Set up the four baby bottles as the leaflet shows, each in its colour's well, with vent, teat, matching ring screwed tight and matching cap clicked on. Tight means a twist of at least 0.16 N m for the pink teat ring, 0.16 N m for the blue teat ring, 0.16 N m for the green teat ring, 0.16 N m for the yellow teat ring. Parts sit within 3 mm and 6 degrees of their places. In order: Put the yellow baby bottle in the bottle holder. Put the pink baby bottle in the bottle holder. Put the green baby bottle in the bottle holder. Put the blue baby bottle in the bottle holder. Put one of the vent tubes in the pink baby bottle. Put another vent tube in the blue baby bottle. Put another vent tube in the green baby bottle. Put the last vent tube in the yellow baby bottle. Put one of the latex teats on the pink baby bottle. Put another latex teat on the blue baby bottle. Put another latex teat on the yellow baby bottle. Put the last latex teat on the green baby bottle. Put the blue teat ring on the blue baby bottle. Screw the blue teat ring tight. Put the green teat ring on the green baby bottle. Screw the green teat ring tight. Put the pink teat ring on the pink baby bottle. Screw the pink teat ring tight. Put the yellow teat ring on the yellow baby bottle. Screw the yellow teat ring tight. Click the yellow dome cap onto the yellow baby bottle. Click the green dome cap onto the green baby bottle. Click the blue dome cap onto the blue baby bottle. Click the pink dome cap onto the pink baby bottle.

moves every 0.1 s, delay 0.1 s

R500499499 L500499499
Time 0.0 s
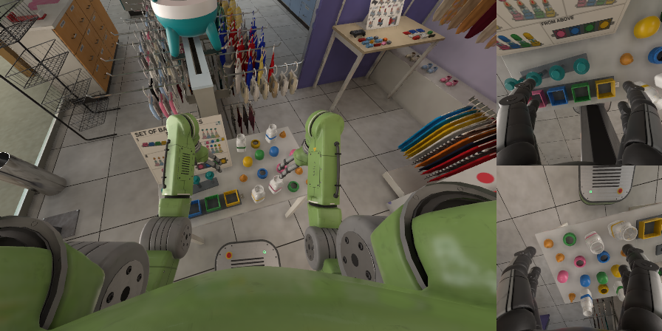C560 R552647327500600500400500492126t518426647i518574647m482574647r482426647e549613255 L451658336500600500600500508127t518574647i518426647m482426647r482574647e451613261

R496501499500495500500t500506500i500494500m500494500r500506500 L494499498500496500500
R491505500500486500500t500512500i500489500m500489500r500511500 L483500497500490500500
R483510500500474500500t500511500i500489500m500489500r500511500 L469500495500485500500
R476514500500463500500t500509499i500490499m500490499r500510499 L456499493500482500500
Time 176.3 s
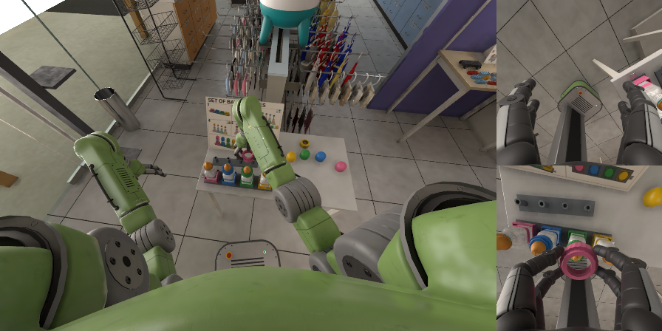C560 R494656352502600499598498522042t519471646i518529646m482530646r482469646e528605286 L395659318500600500569500572127t518574647i518426647m482426647r482574647e438618257

R439499499500454502500
R438501498500456502500
R440504498501460502500
R446512498501467502500
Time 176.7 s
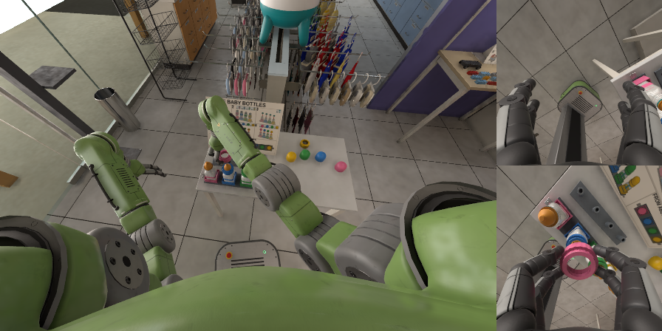C560 R468657351502600499562500578042t519471646i518529646m482530646r482469646e513598292 L395659318500600500569500572127t518574647i518426647m482426647r482574647e438618257

R455520499500473502500e471499511
R472525499500479502500
R487526499501484501500
R496518500501491502500
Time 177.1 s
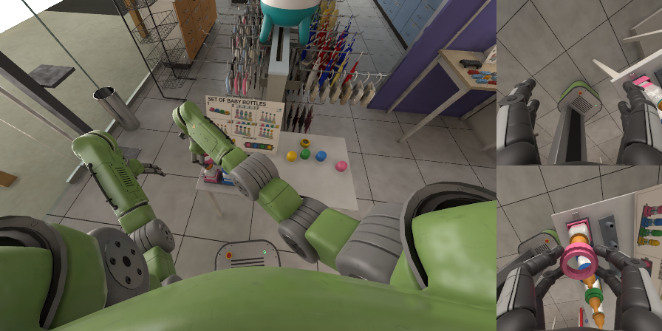C560 R452664351502600499529500596042t519471646i518529646m482530646r482469646e504597295 L395657318500600501569500572127t518574647i518426647m482426647r482574647e439617257

R500510500
R501503500501500501500
hold
hold
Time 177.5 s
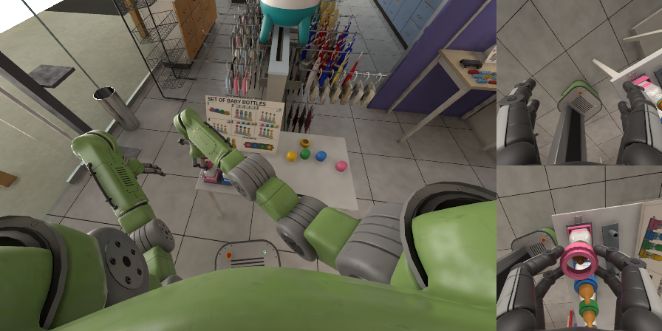C560 R450668351501600500524500597042t519471646i518529646m482530646r482469646e503598295 L395657318500600500569500572127t518574647i518426647m482426647r482574647e438617257

hold
hold
R503499499
hold
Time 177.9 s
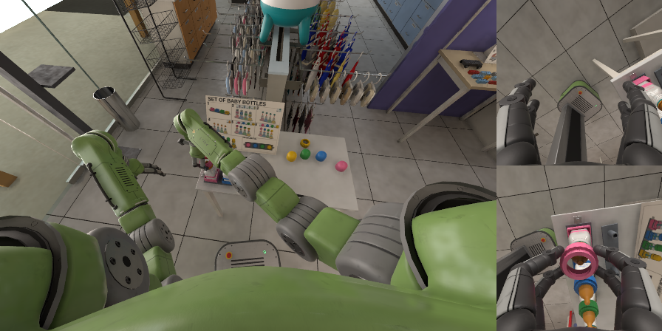C560 R450668351501600500524500597042t519471646i518529646m482530646r482469646e504598295 L395657318500600500569500572127t518574647i518426647m482426647r482574647e438617257

R503499499
hold
hold
hold
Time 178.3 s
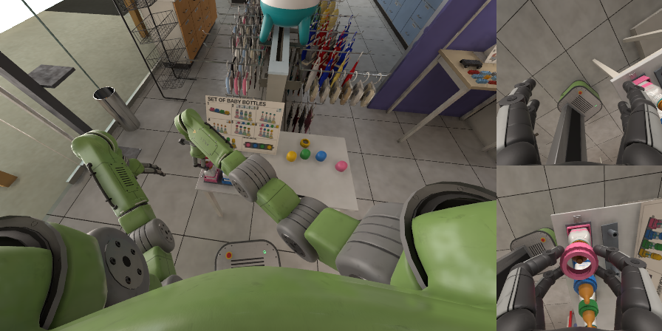C560 R451668351501600500524500597042t519471646i518529646m482530646r482469646e504599295 L395657318500600500569500572127t518574647i518426647m482426647r482574647e438617257

R501505499
R501511499
R501516499
R501516500
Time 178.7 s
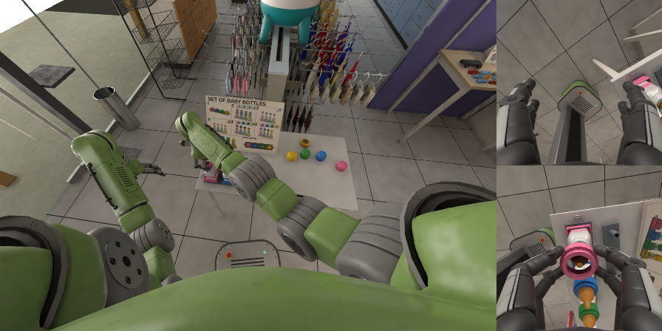C560 R451673351501600500524500597042t519471646i518529646m482530646r482469646e504600296 L395657318500600500569500572127t518574647i518426647m482426647r482574647e438617258

R501514499
R501510499500500501500
R501507499
R502504499
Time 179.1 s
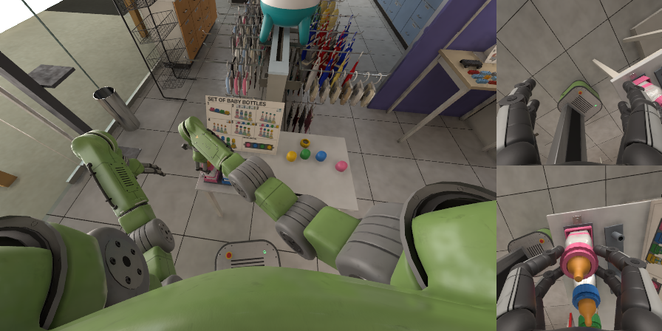C560 R451678351500600500524500597042t519471646i518529646m482530646r482469646e504602296 L395657318500600500569500572127t518574647i518426647m482426647r482574647e438617257

hold
hold
hold
R502502498500512500500
R502502498500526500500i501489497m501488497r501512497
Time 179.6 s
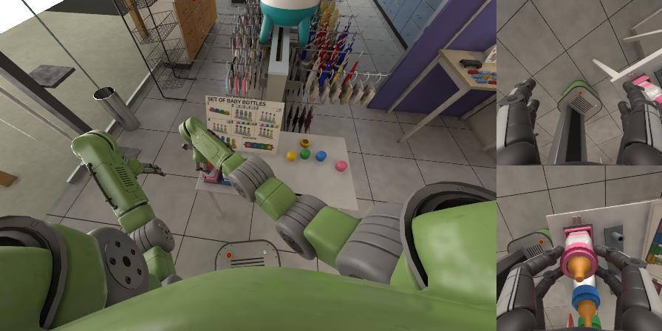C560 R451678352500600500526500597042t519471646i518529646m482530646r482469646e504602296 L395657318500600500569500572127t518574647i518426647m482426647r482574647e438617258

R502503498500540500500
R502503498500550500500
R501502498499554500500t500507498r501512498
R501502498499555500500
